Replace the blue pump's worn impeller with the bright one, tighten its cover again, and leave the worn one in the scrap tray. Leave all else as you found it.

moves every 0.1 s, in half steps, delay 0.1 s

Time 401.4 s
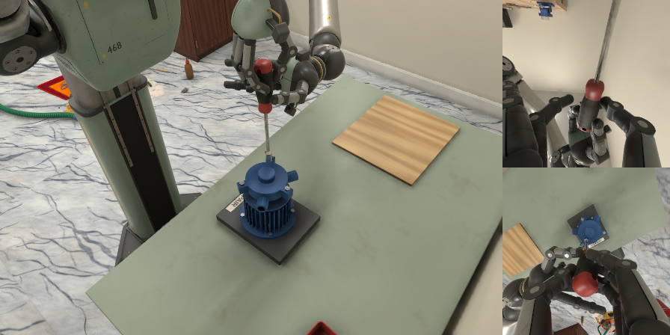C547 R500592390502600496409500460022t500477645i523509647m500517646r477512650e419506387 L500602394436479426575500434038t500530645i523400631m500474647r477397629e540584520

Lm500505500
Lm500505500
Lm500505500
Lm500505500
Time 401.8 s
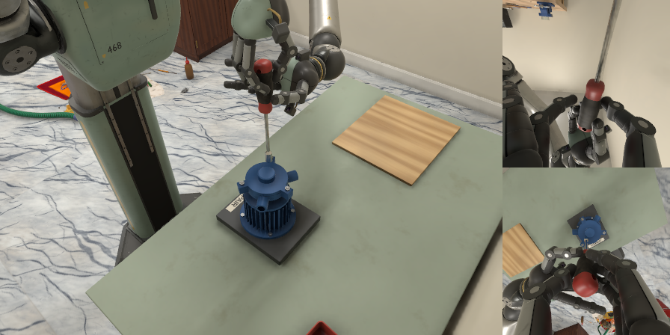C547 R500592390502600496409500460022t500477645i523509647m500517646r477512650e419506387 L500602395436479427575500434033t500532645i523400631m500481647r477397629e540584520

Lm500505500
Lm500505500
Lm500505500
Lm500505500
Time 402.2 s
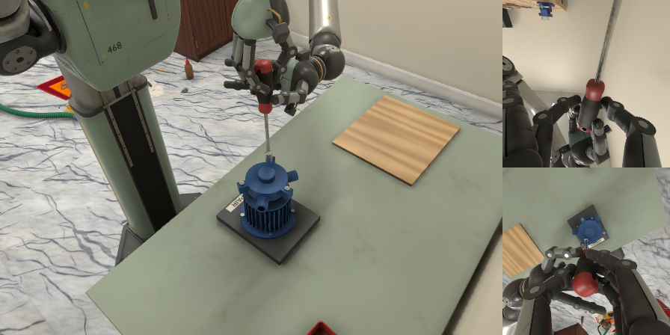C547 R500592390502600496409500460022t500477645i523509647m500517646r477512650e419506387 L500602395436479427575500434028t500532645i523400631m500486647r477397629e540584520

Lm500506500
Lt500493499i500498498m500510496r500501501
Lt500481495i500501501m500524487r500505504
Lt500473491i500504504m500534478r500506505
Lt500474490i500507505m500533478r500506505
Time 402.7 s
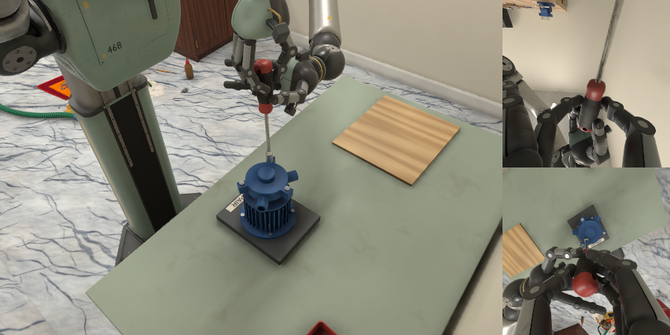C547 R501592390502600496408500460022t500477645i523509647m500517646r477512650e419506387 L500602395436479426575500434023t500530645i523401632m500489647r477400631e540584520

Lt500472490i500507505m500536477r500506505
Li500507505m500537476r500506505
Lt500472490i500507504m500538475r500507505
Lt500471489i500507504m500538474r500506504
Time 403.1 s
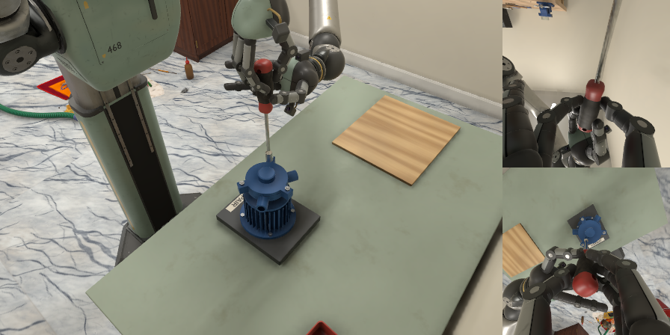C547 R501592390502600496408500460022t500477645i523509647m500517646r477511650e419506387 L500602394436479426575500434022t500529644i523409638m500489646r477407637e540584520

Li500506504m500539473
Lt500470488i500507504m500540472r500504502
Lt500469488m500541471r500504502
Lt500469487i500502501m500541470r500504502
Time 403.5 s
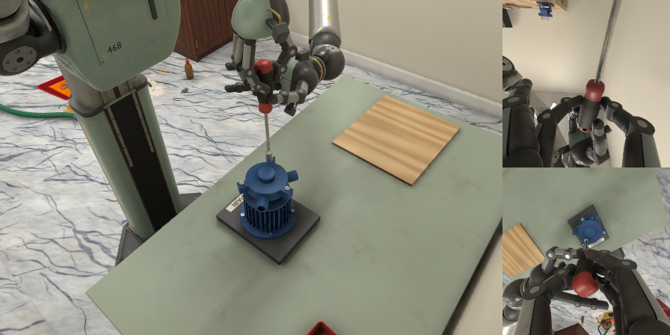C547 R501592390502600496408500460022t500477645i523509647m500517646r477511650e419506387 L500602394436479426575500434021t500529644i523418644m500490646r477414641e540584520

Lt500468487i500501500m500542469r500505502
Li500501500m500543468r500505502
Lt500467486m500543467r500505502
Rt500518494m500476489r500495498 Lt500466485i500503501m500544466r500504502
Rt500501500m500499500r500499500
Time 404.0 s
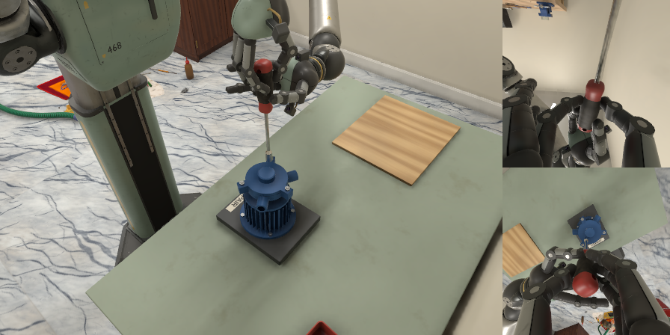C547 R501592390502600496408500460022t500477645i523509647m500517646r477512650e419506387 L500602394436479426575500434021t500529644i523420644m500490646r477420644e540584520

Rt500499500m500501500r500499500
Rr500499500
Rt500500499m500500499r500499500
Rt500500499i500505502m500500499r500505501
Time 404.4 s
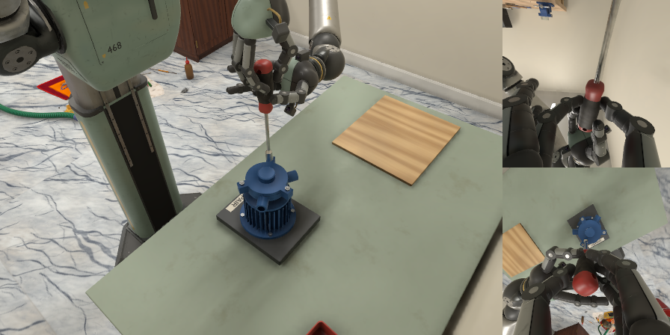C547 R500592390502600496408500460027t500474645i523509647m500519646r477512650e419506387 L500602394436479426575500434021t500528644i523422645m500490646r477422645e540584520

Rt500496500i500541506m500507500r500551501
Rt500491500i500566499m500512500r500581487
R497498499t500487500i500569490m500514500r500577479
Ri500554481m500511500r500545479
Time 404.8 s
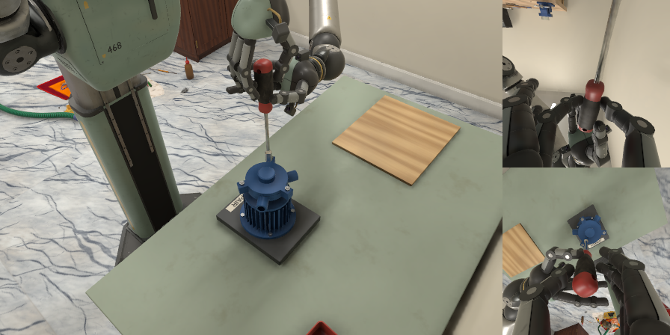C547 R501592390502600496408500460040t500470645i523555653m500527646r477569649e419506387 L500602395436479427575500434021t500528644i523422645m500489646r477422645e540584520

Rt500495500m500506500r500517489
Rt500499500i500514491r500508494
Ri500510492r500505496
Ri500508493r500503497
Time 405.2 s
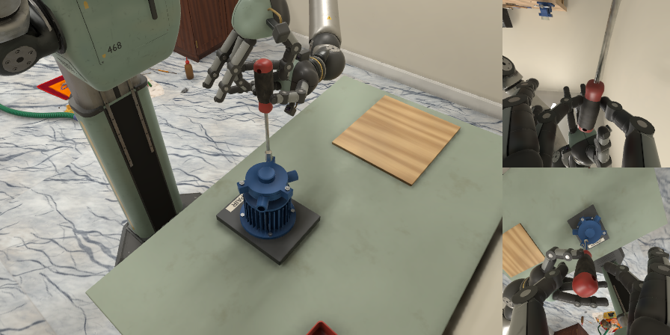C547 R501592390502600496409500460054t500463645i523596635m500535646r477601631e419506387 L500602395436479427575500434021t500528644i523422645m500490646r477422645e540584520

Rr500502498
Rr500503497
Ri500502499
R501498487t500497500m500504500
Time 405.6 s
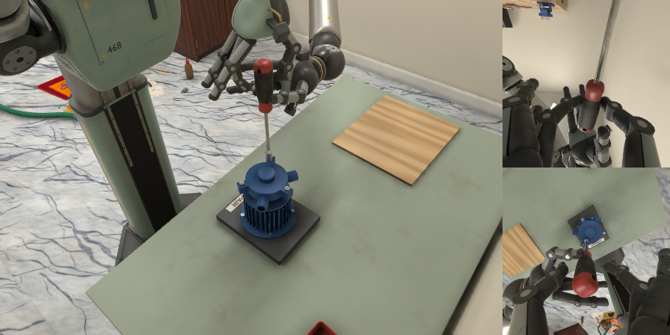C547 R501592390502600496409500460054t500463645i523602629m500535646r477600632e419506387 L500602395436479427575500434021t500528644i523422645m500490646r477422645e540584520

R510496467t500493500m500508500
R514496444t500493500e519520485
R509496425e517524475
R485498414e500518460
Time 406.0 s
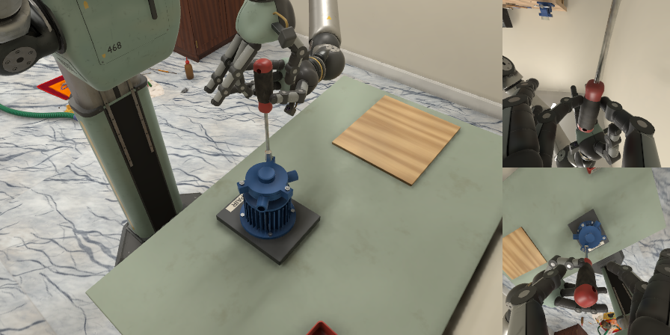C547 R503592382502600496409500460066t500458645i523603629m500542646r477600632e422509384 L500602395436479427575500434021t500528644i523422645m500489646r477422645e540584520

R449502414e471508440
R419510422e449512417
R405520430500500500500e437516412
R403528439501500502500 L496496500
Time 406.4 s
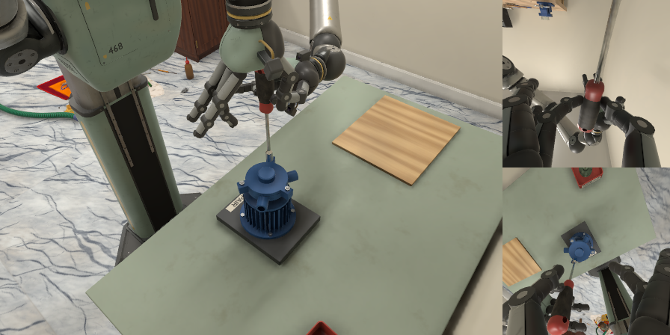C547 R492594364502600496409501459069t500456645i523603629m500543646r477600632e410511367 L500602395436479426575500434021t500528644i523422645m500490646r477422645e540584520

R406532442e431520430 L502496503
R404534443501500502500e428526432 L505496508501498502500
R404536443 L506496510504492507500
R403534441501502502500 L510494515508486512500
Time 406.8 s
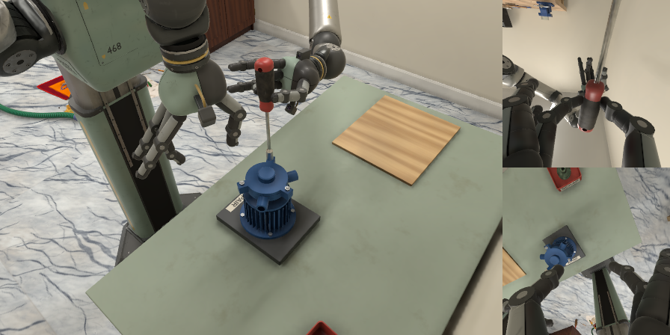C547 R469602349502600498409500459069t500456645i523603629m500543646r477600632e393516353 L501602396438479424577503436021t500528644i523422645m500490646r477422645e540584523

R402532444 L515494524511478517500
R402532444501500502500 L523494528516474521500
R405534445e426544459 L529496531517472522500
R408534445501500502500 L541498533517470522500
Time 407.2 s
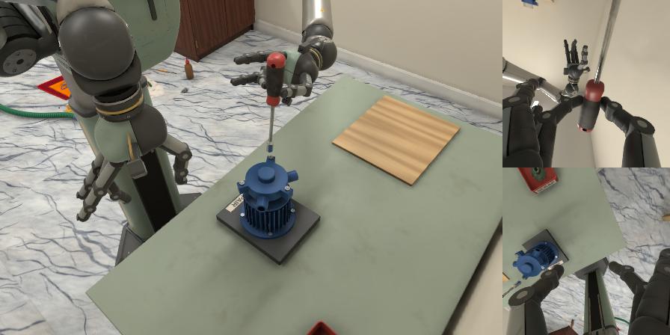C547 R451609339501600499409501460069t500456645i523603629m500543646r477600632e374523344 L506601400453479414584518449021t500528644i523422645m500490646r477422645e535584535

R415530450 L549502535518468524500
R435522461501500502500 L556504540519466526500
R452516474 L565510546520464528500
R472508487 L576516548519462530500
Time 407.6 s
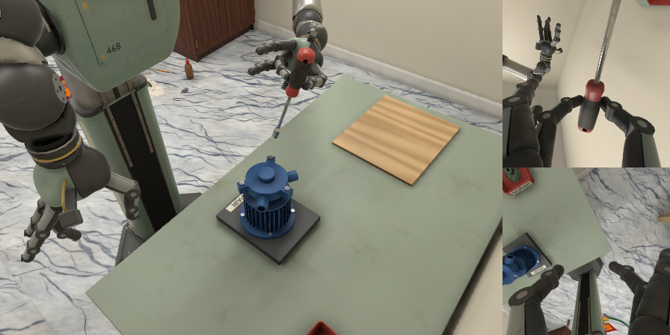C547 R435615329501600500409501459069t500456645i523603629m500543646r477600632e362530341 L518602407479486403589540476021t500528644i523422645m500490646r477422645e526583551

R488502496 L585520550522460534500
R497500499 L591526549524458534500
L599532550526456533500
L603538550525456536500
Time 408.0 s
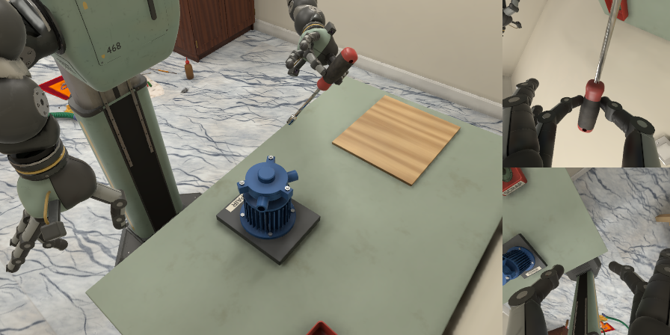C547 R433616328500600500409500459069t500456645i523603629m500543646r477600632e361531340 L541609419515506401576564515021t500528644i523422645m500490646r477422645e517582562

L609542551527452538500
L612548549528452537500
L614552548528452537500
L614558543528452537500
